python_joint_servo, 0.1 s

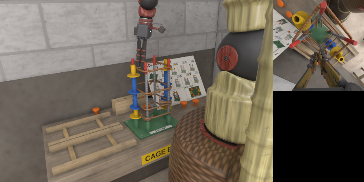R joints 31 4 27 98 11 47 -59, 514 -250 327, 15 7 -99, -34 94 2, 7. Torso joints 224. Base. Camera -25 481 518, 58 -74 -35, -80 -60 -5
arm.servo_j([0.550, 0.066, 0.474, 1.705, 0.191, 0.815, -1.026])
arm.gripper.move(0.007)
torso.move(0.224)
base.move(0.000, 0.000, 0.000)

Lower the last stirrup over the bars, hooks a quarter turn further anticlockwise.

arm.servo_j([0.549, 0.080, 0.490, 1.707, 0.195, 0.783, -1.033])
arm.gripper.move(0.000)
